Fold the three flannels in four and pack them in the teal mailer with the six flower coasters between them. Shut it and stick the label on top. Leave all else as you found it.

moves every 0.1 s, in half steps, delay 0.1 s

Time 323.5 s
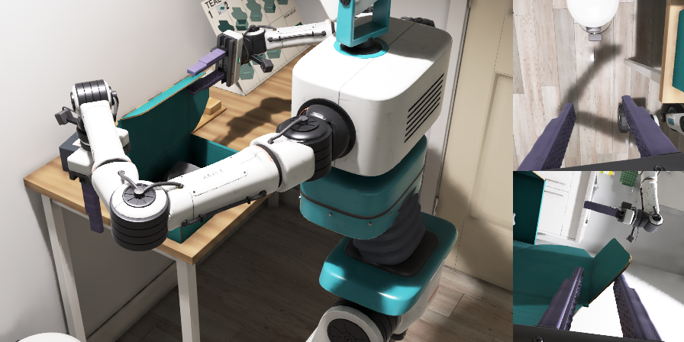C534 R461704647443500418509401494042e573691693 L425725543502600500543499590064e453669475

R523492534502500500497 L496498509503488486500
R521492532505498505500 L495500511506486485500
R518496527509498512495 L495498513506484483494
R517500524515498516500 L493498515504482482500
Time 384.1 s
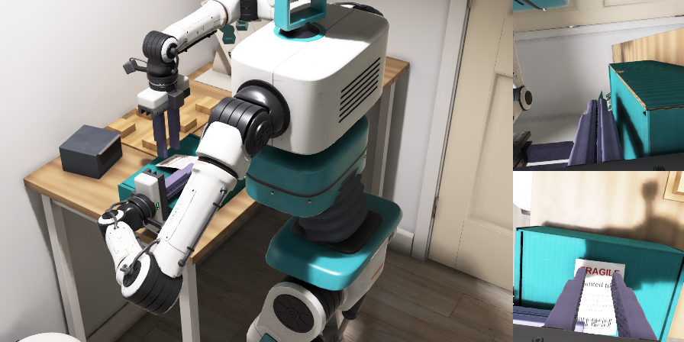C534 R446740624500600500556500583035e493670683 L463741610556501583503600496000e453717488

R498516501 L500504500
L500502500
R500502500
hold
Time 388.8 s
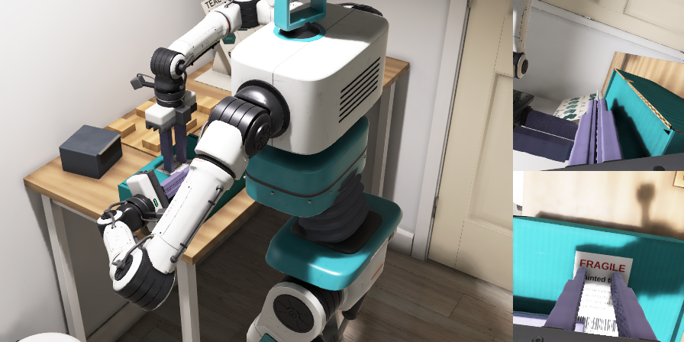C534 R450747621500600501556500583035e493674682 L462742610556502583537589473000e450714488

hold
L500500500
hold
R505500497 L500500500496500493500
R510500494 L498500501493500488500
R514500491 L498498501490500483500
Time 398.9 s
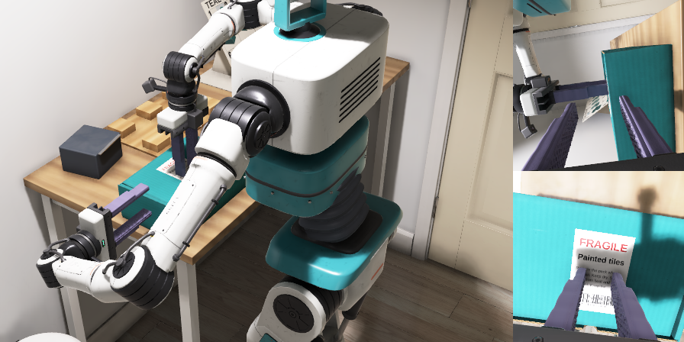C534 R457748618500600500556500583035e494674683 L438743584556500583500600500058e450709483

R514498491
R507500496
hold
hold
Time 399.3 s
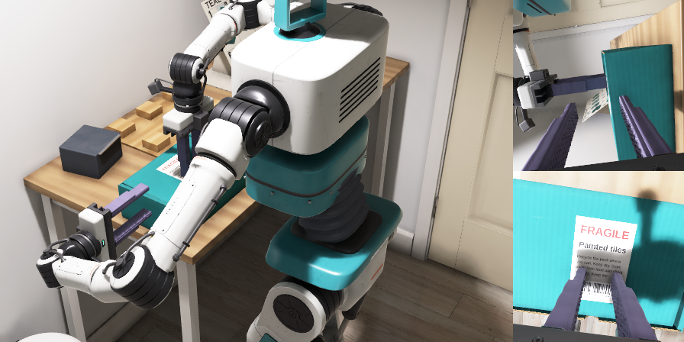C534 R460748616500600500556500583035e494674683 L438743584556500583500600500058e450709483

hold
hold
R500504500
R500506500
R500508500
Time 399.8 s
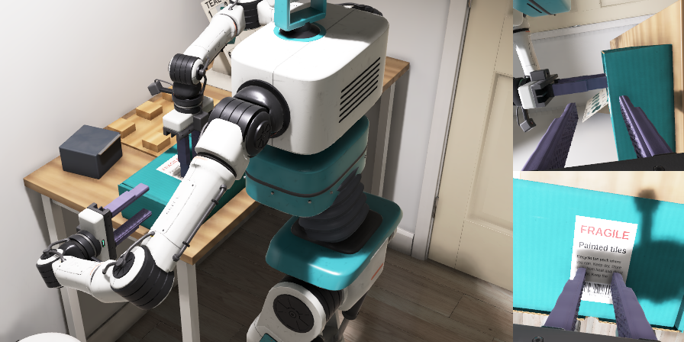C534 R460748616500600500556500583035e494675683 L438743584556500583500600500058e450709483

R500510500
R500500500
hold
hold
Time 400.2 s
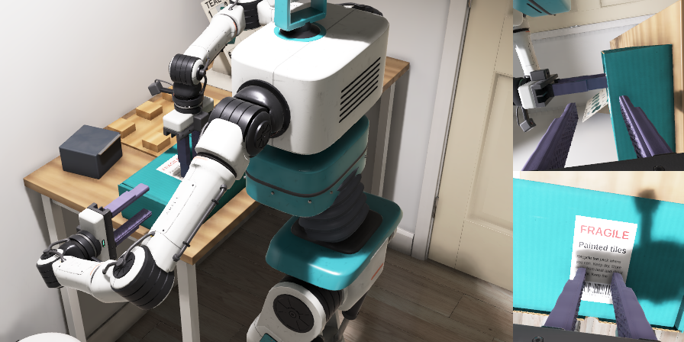C534 R460748616500600500556500583035e494674683 L438743584556500583500600500058e450709483

hold
hold
hold
R510500494
R520500486
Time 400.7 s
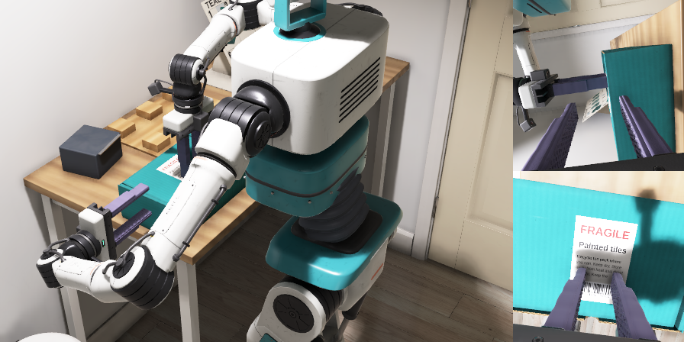C534 R461748615500600500556500583035e494675683 L438743584556500583500600500058e450709483

R522498485
R520498486500498498500
R512500493
R505500497
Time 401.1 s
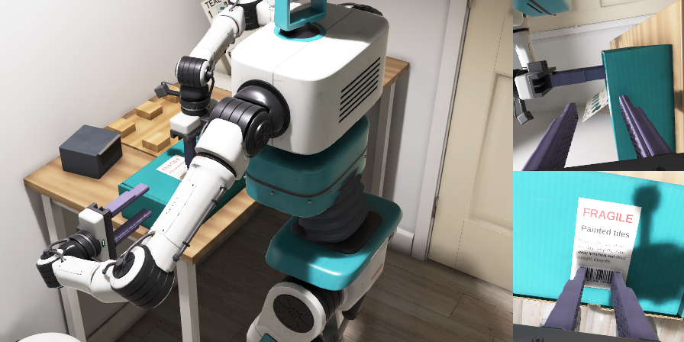C534 R465748613500600500556500583035e493675682 L438743584556500583500600500058e450709483

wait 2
R500502500
R500504500
R500506500
R500508500
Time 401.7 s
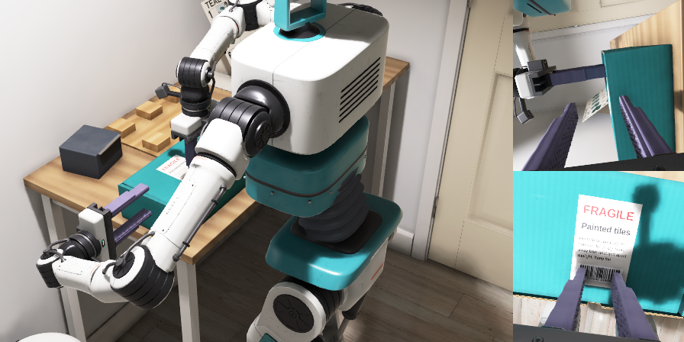C534 R465749613501600500556499583035e493675682 L438743584556500583500600500058e450709483

R500510500
R500500500
hold
hold
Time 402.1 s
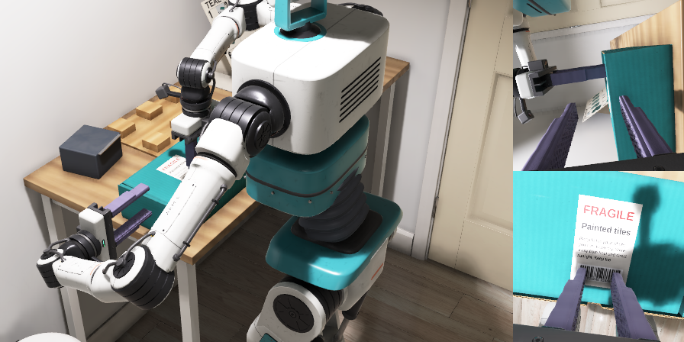C534 R465749613500600500556499583035e493675682 L438743584556500583500600500058e450709483

hold
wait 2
R500488500 L497496493500500500505
R500474500498500501505 L494490488500500500514
R503464503 L493486484
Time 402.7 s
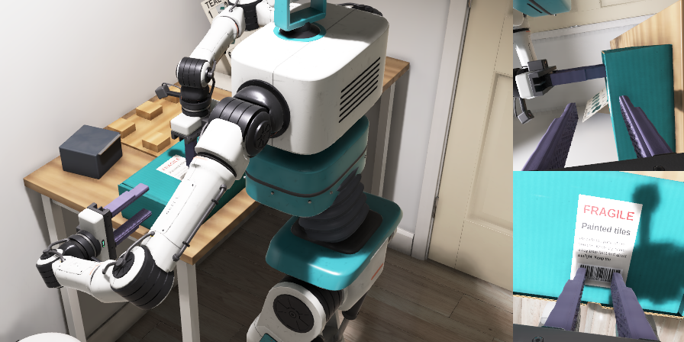C534 R465748613501600500556500583035e493674682 L437743583556500583500600500058e450708483

R506458508500502500522 L494484482500500500513
R513456513 L493482478
R518452521500500500519 L491480475500500500510
R523450524 L489478475
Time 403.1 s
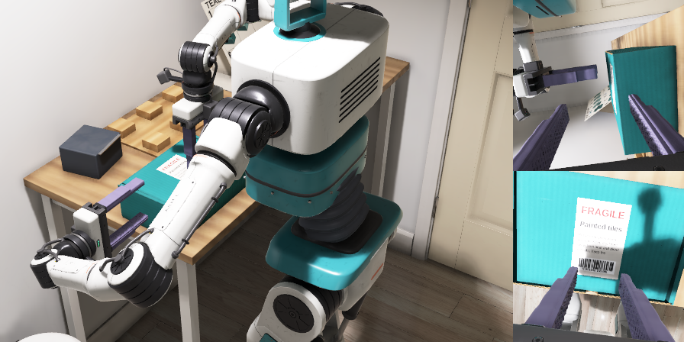C534 R467739614500600500556500583057e495670684 L436739579556500583500600500083e450705480

R525448526500500500517 L491476477500500500509
R527450527 L493474476
R528452529500500500512 L495470478500500500509
R533458534 L495468478
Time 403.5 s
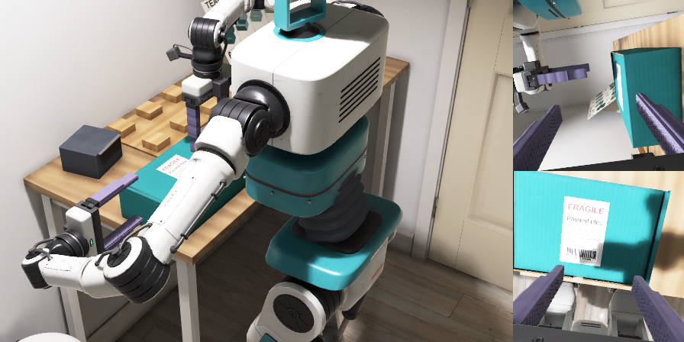C534 R472728620499600499556501583093e500664690 L434734574555500583500600500102e449699477

R536464539500500498510 L495468478502502500507
R536468539 L496470481
R535472535500500498508 L496472483500500498506
R532474532 L498476483
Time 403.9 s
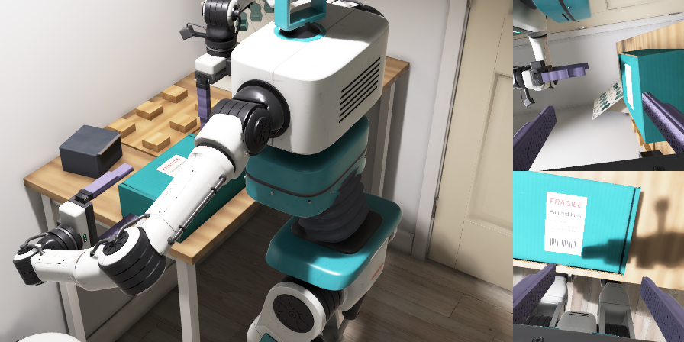C534 R480718629499600499556501583122e510660699 L433727569556500583500600500124e448689474

R526476529500500500505 L495478485500500500504
R523480524 L497482487
R518484519 L498486489
R510492510
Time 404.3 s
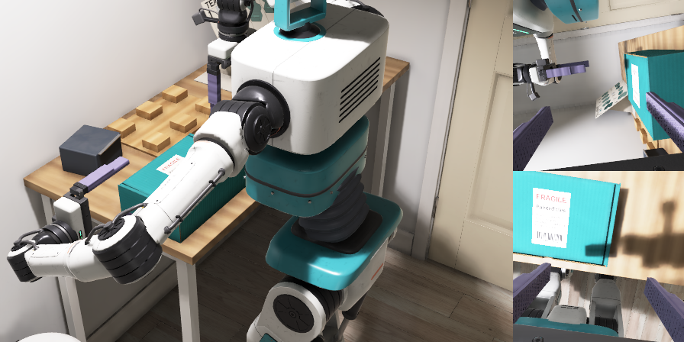C534 R486714634499600499556502583128e516658703 L432723566556500583500600500128e448684473

R503498503
L500500500
hold
hold
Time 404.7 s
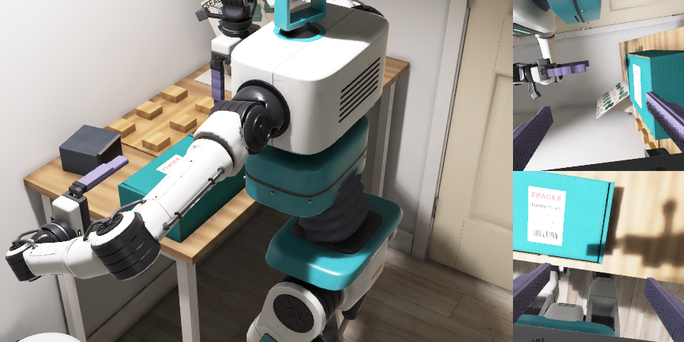C534 R487713635499600499556501583128e518658704 L432722565556500583500600500128e447682473

hold
hold
hold
hold
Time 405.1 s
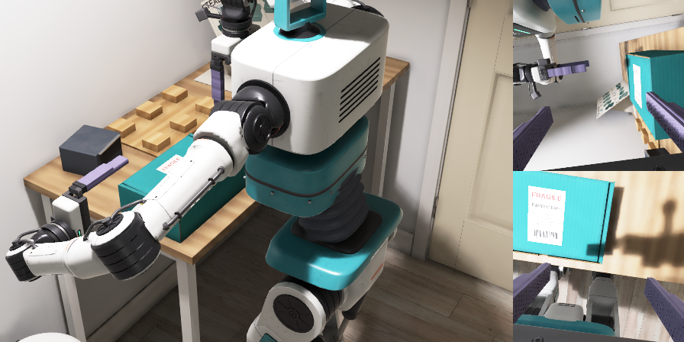C534 R487713635499600499556501583128e518658704 L432722565556500583500600500128e447682473

hold
hold
hold
hold
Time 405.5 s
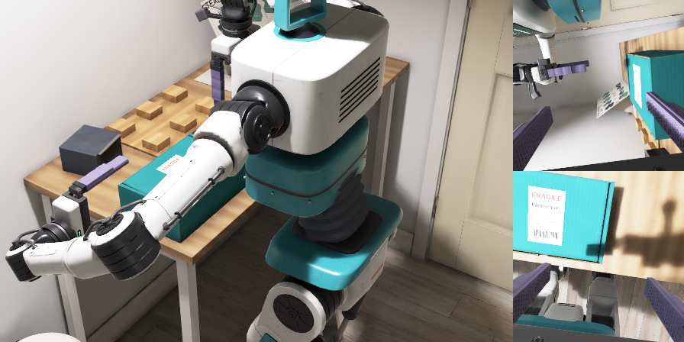C534 R487713635499600499556501583128e518658704 L432722565556500583500600500128e447683473

done
